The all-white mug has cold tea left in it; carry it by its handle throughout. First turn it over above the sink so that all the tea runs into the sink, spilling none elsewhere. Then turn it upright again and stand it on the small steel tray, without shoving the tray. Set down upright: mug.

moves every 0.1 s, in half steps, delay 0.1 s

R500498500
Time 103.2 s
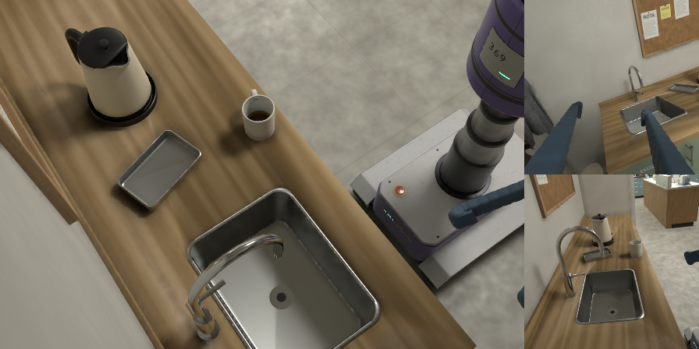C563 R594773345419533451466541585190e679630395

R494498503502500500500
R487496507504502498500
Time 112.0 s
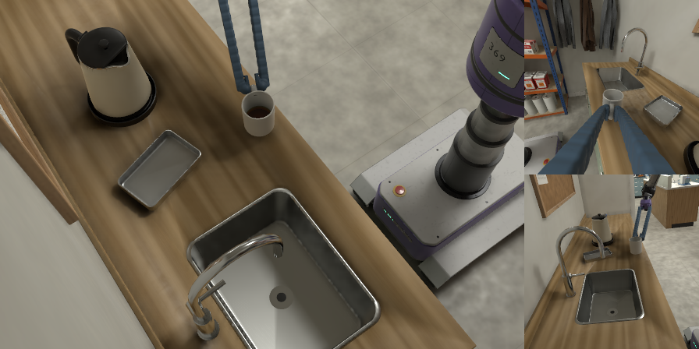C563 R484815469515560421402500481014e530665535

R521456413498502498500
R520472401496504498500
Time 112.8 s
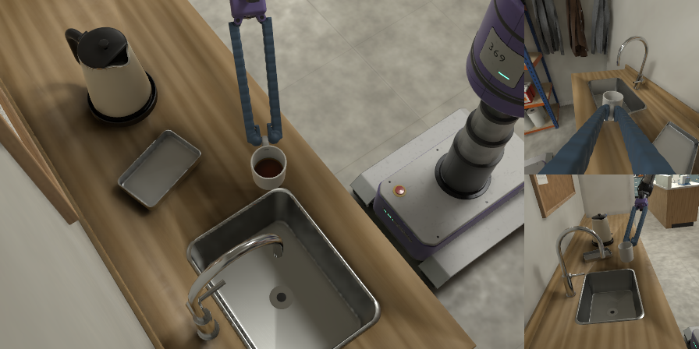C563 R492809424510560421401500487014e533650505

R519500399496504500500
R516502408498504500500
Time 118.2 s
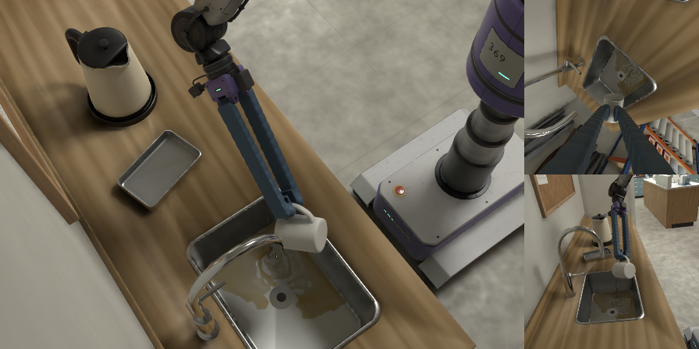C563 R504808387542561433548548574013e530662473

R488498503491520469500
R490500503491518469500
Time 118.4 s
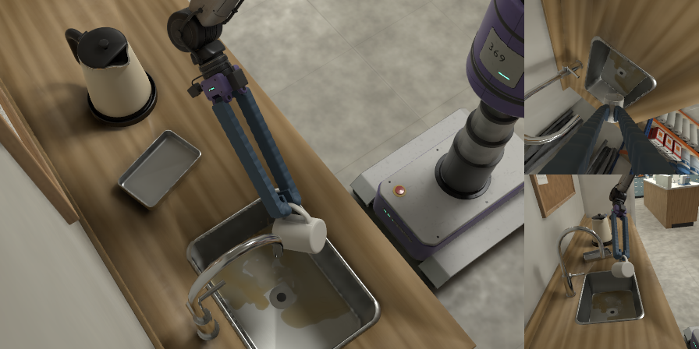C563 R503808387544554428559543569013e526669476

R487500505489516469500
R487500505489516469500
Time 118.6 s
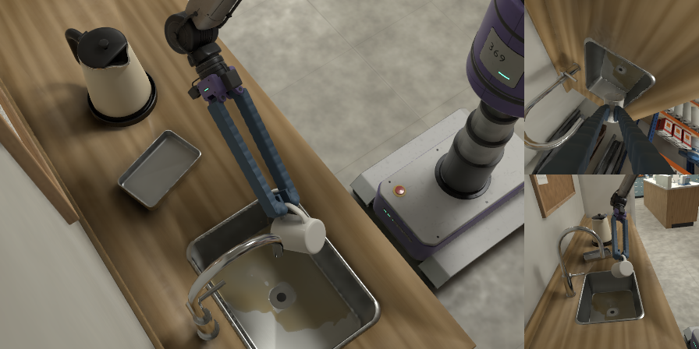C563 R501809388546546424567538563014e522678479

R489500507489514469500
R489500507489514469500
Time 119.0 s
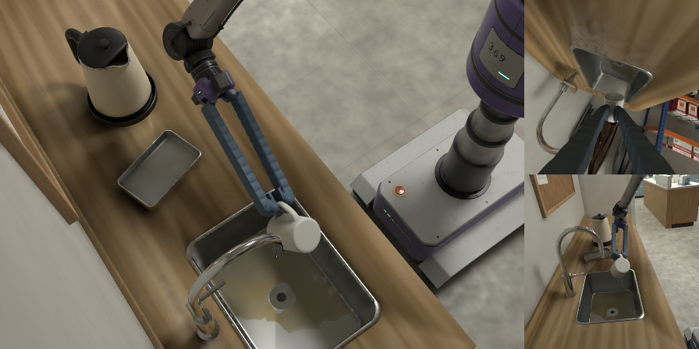C563 R498810389547529416581525554014e517695485

R496496504493506487500
R498496502497504492500
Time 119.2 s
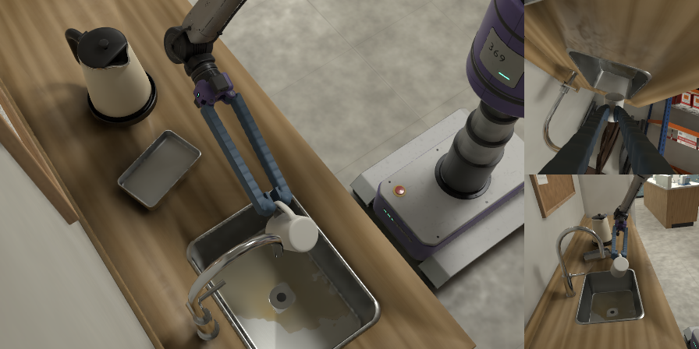C563 R498811389547525415582522552014e516698485

R502496504500502496500
R502496502
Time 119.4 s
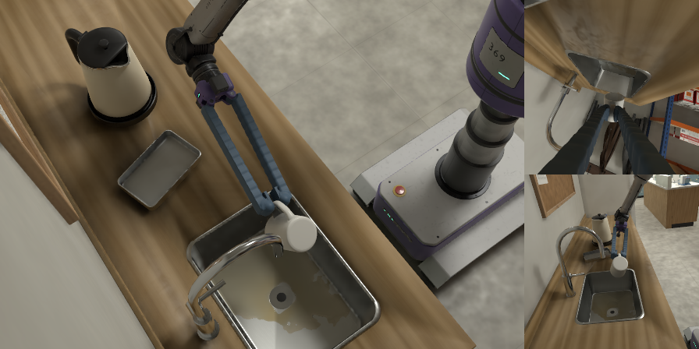C563 R497810389546523414584521551013e516700486

hold
hold
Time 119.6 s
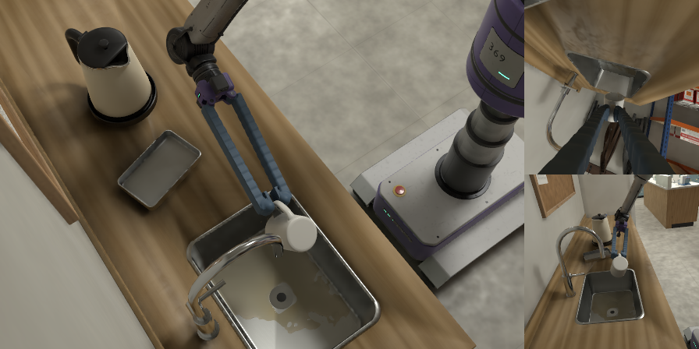C563 R497810389546523414584521551013e516700486

R502494502500500502500
R502492502503498506500
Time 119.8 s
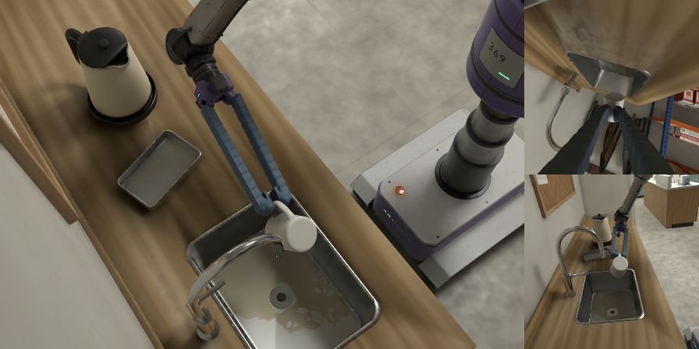C563 R497811389546524414584521551013e516700486

R502488504505496512500
R502484502508496517500
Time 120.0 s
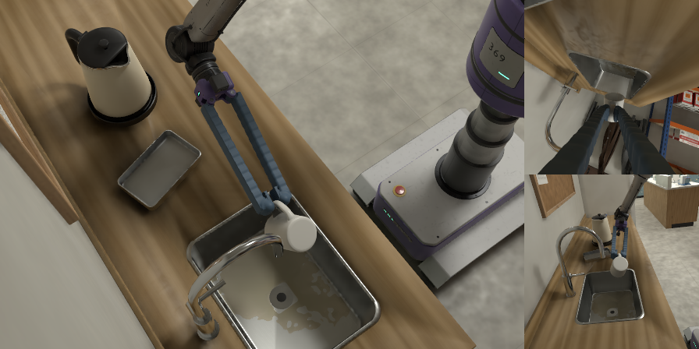C563 R497810389546528416582523552013e517696486

R502482502511496525500
R504478502515492529500
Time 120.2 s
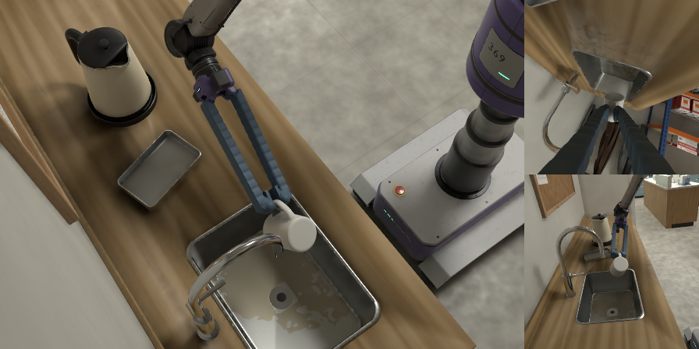C563 R497809389544533417580527553014e518692485

R506478501517490530500
R504480502517490530500
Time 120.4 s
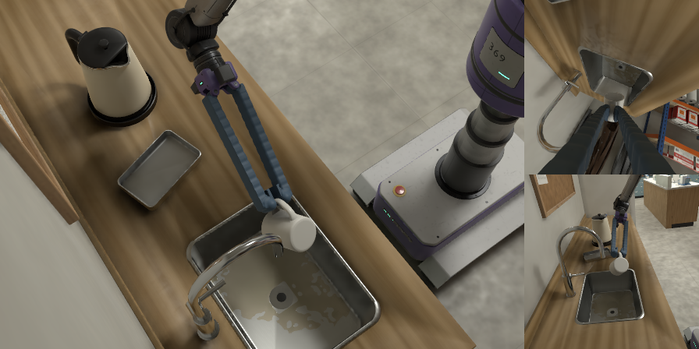C563 R497807389541546421574534559014e523674482

R504478502515490531500
R504478502515488529500
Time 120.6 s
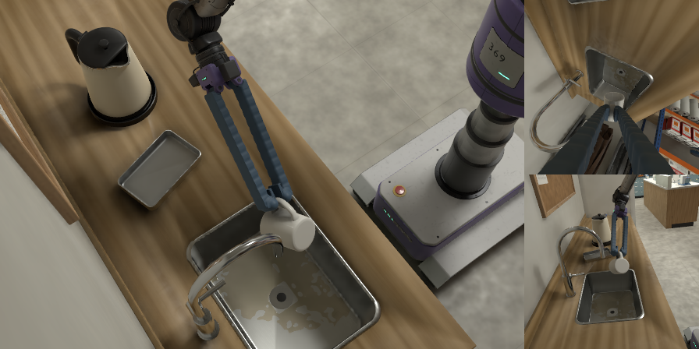C563 R498805389537556426567539563014e528663479

R506482501515486529500
R506482499515486529500
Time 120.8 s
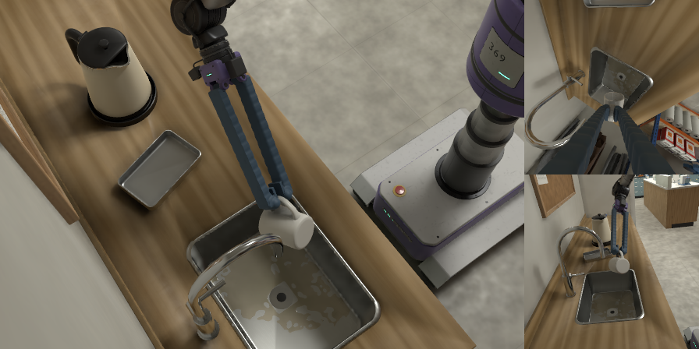C563 R498803389534565432559542569014e533654476

R506482499515486529500
R508482501515484529500
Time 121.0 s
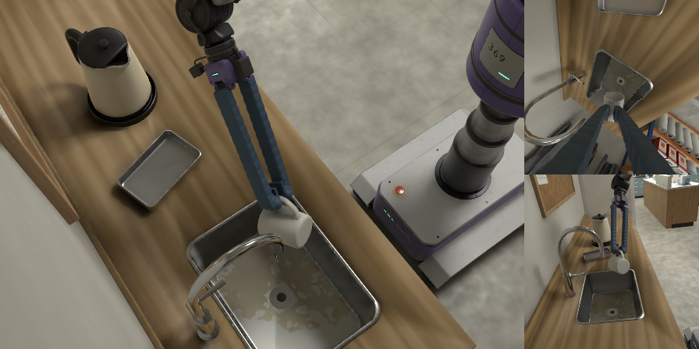C563 R498802389530570436553543573014e536650474

R508486499513484529500
R506488499513482527500
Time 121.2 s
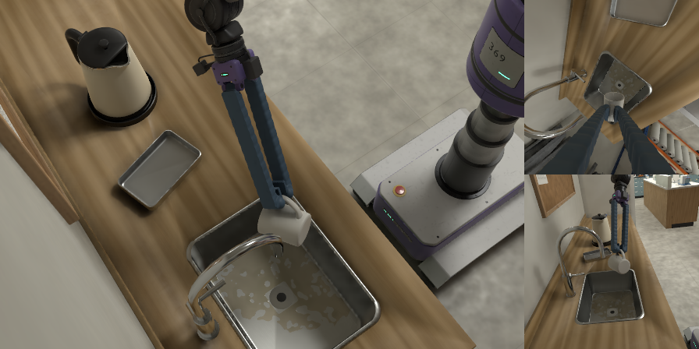C563 R499801389524579444541545580014e546638469

R508486501513480525500
R506486501511480527500
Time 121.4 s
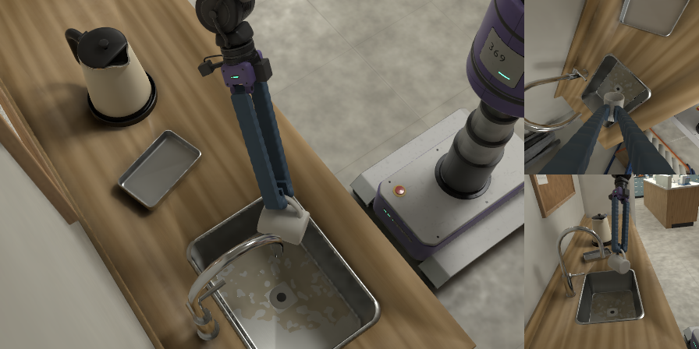C563 R500800389520584450530544585014e551633466

R506488501509478527500
R510490503509476525500
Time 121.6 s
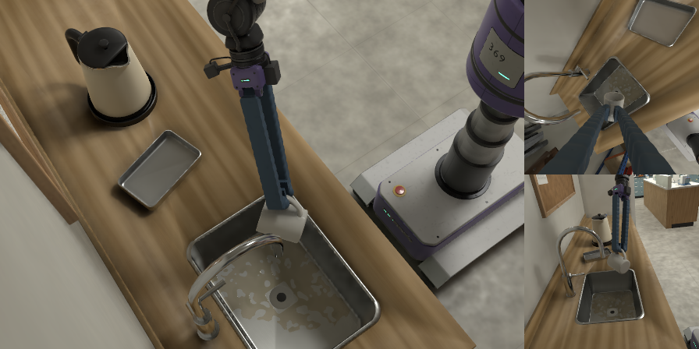C563 R500799389514588454518543588013e557628463

R508492503505476524500
R508492503500474522500
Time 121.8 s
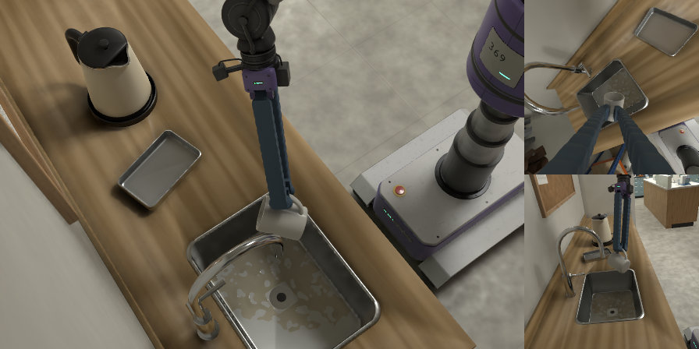C563 R501799389509590458505542591013e561624462

R509492507498472522500
R507492509494472523500
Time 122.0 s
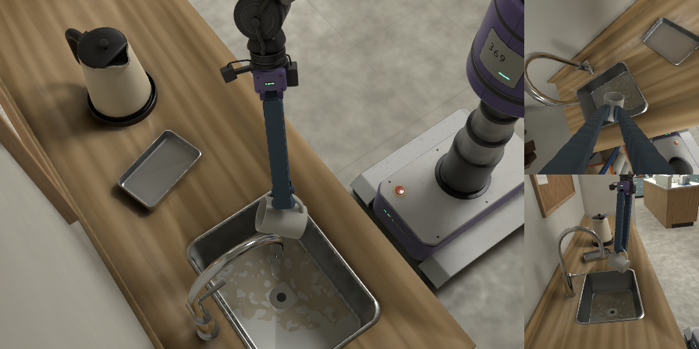C563 R501798389506591458495542591013e562623461

R498496516492474521500
R483496526490478521500
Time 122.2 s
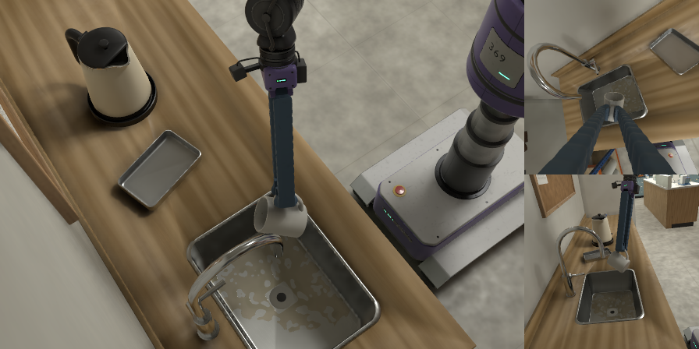C563 R501798391501590456479543588013e565620463

R469496531488478521500
R461498534486480522500
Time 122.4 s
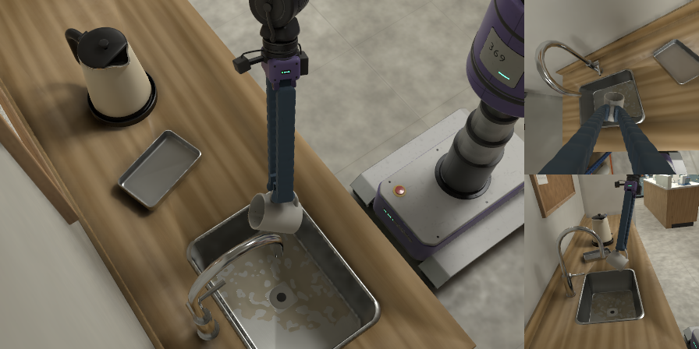C563 R498799394497588452468545584014e563619467

R454500539486482524500
R450502542486484524500
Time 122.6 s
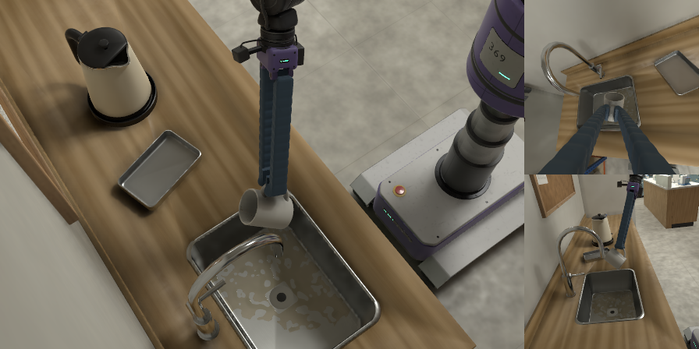C563 R493799398493584447459546579014e560621472

R448502542488486523500
R444504544489486525500
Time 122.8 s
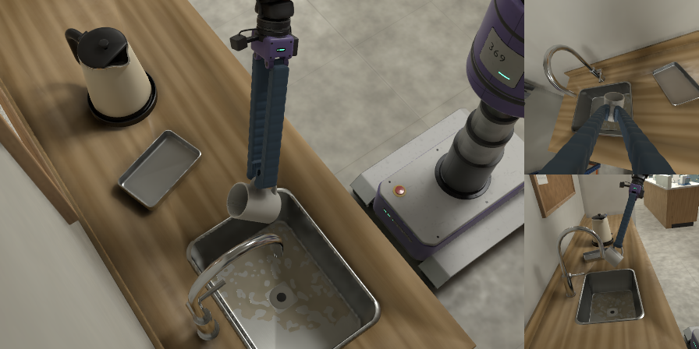C563 R488800402490582443453546575014e558622475

R441504547489488527500
R437504549487488530500
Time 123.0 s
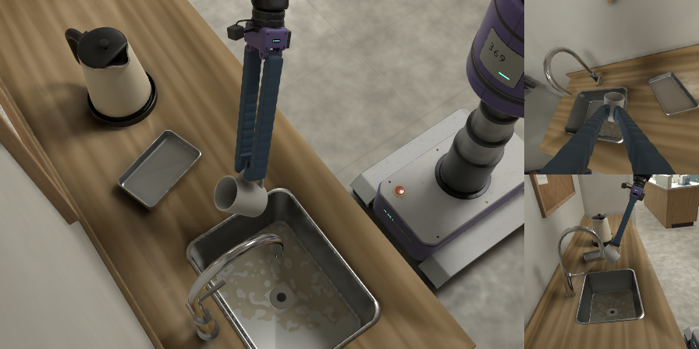C563 R480801408483577438443544569014e552626483

R433506549487488532500
R431508550487488532500
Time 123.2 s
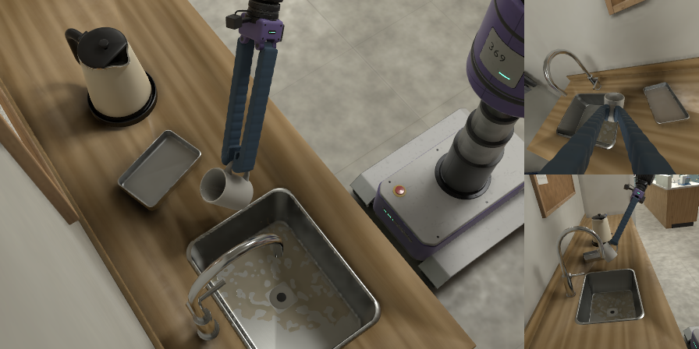C563 R472802414478571433434540564014e547631489

R433508547487488534500
R434508545488490536500
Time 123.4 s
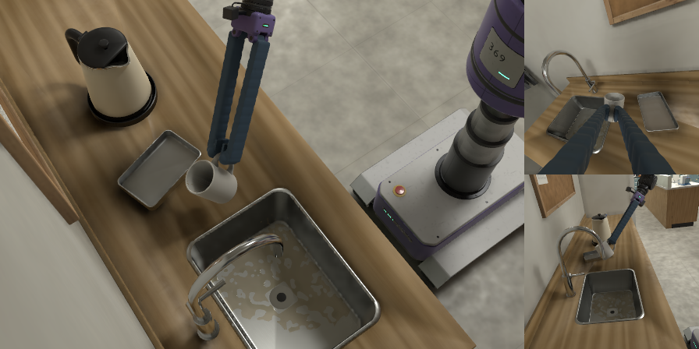C563 R465804419473565429427534559014e541638496

R436508545488492536500
R438510543489492533500
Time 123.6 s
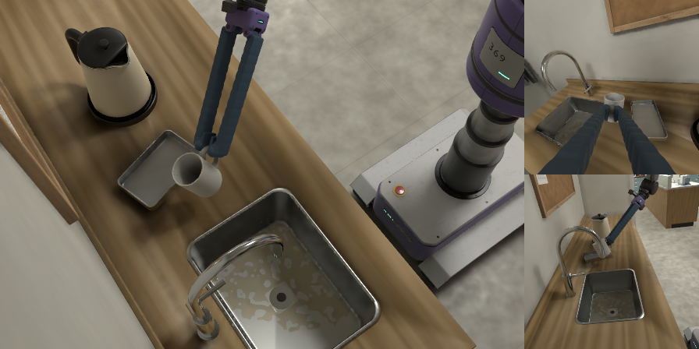C563 R457805424468557425420527554014e536646503

R438510541490492535500
R434514541489494533500
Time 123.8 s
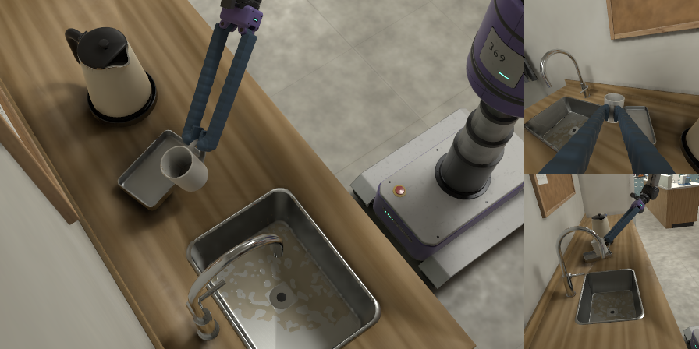C563 R450807428464550421415518550014e531654509

R430520544489496531500
R440530539492498523500
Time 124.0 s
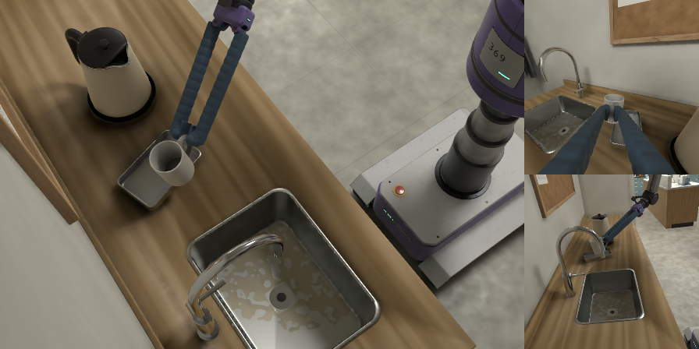C563 R444809432462545419413512548014e529659512

R457534527496502515500
R477528512
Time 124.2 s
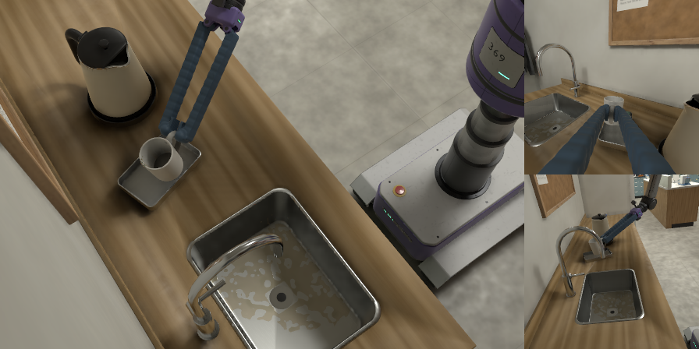C563 R437814436460539417411507546014e523673518

R494520505
R502518502
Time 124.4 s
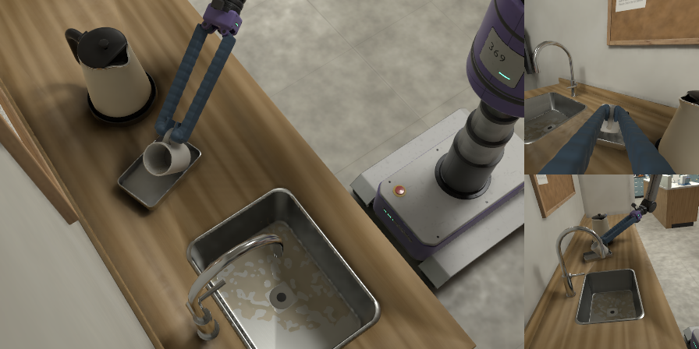C563 R436815437458537417412506547013e523675518

hold
hold
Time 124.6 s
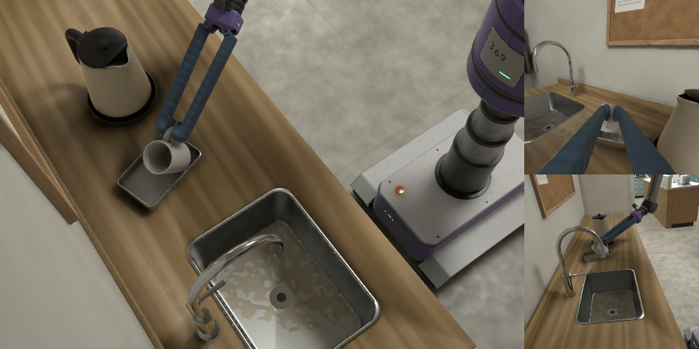C563 R436815438458537417412505548014e522676519

hold
R503506494
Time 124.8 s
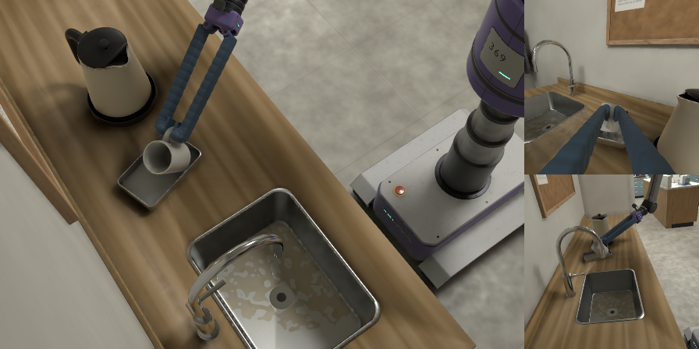C563 R436816438458537417412505548013e522676519

R503500492
R499490488
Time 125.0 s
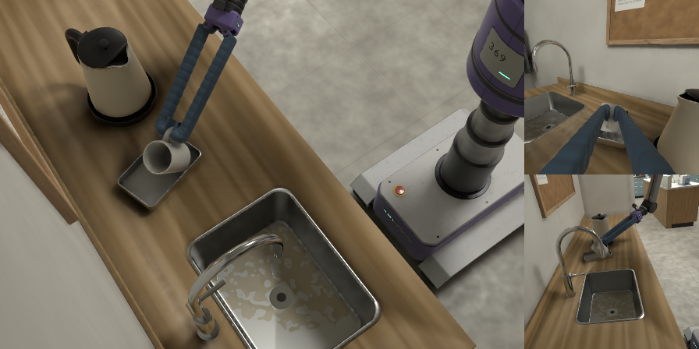C563 R436816437458538418412505548013e523675518

R496480482502500500500
R489476475503500506500
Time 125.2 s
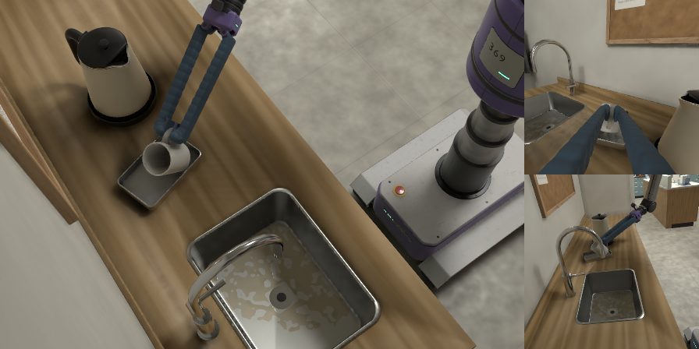C563 R435815436458539418412506548013e523675518

R483478470505500512500
R478486464505500512500
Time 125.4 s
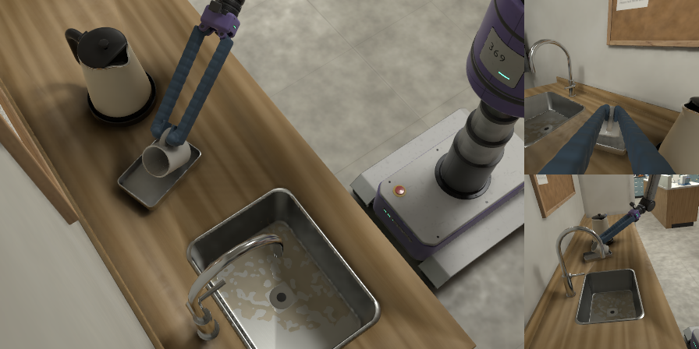C563 R433812432457539419412501547013e523672513

R478494464503500510500
R481496470501500506500
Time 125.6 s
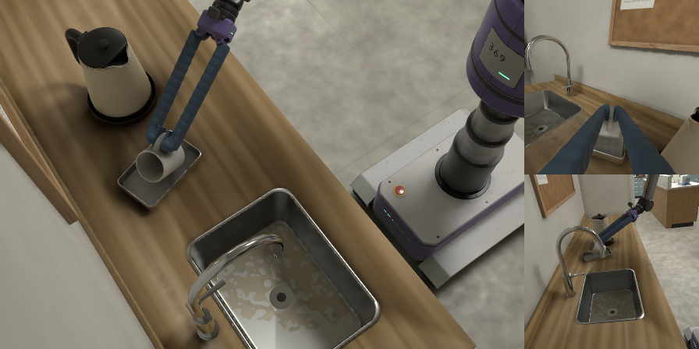C563 R430812428455539419412497547013e523672510

R483498476500500504500
R490498483
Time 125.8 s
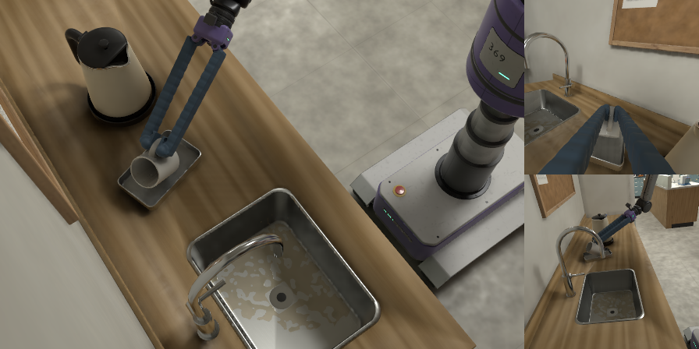C563 R428813425455539419412495547013e522674508

R495498490
hold
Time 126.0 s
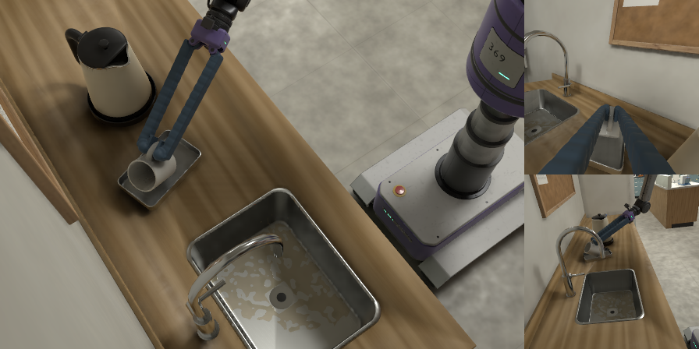C563 R427813424455539419412495547013e522674506

hold
hold
